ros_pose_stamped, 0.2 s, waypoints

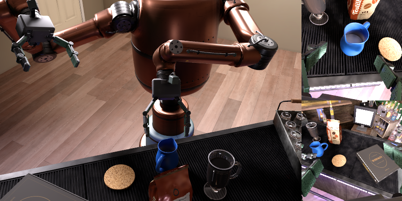R 415 -540 345, 85 23 -47, 39 -87 28, 138. L 541 -234 104, 67 -21 -71, -30 -95 0, 115. Camera 1168 -486 737, -77 24 -59, 31 95 -1
right_pose: {position: {x: 0.4146, y: -0.5403, z: 0.3450}, orientation: {x: 0.819, y: 0.250, z: 0.516, w: 0.015}}
right_gripper: {position: 0.1380}
left_pose: {position: {x: 0.5413, y: -0.2339, z: 0.1041}, orientation: {x: 0.913, y: -0.142, z: 0.377, w: 0.057}}
left_gripper: {position: 0.1148}

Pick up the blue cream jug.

right_pose: {position: {x: 0.4148, y: -0.5403, z: 0.3449}, orientation: {x: 0.819, y: 0.250, z: 0.516, w: 0.015}}
left_pose: {position: {x: 0.5736, y: -0.2435, z: 0.0677}, orientation: {x: 0.914, y: -0.141, z: 0.377, w: 0.058}}
left_gripper: {position: 0.1120}
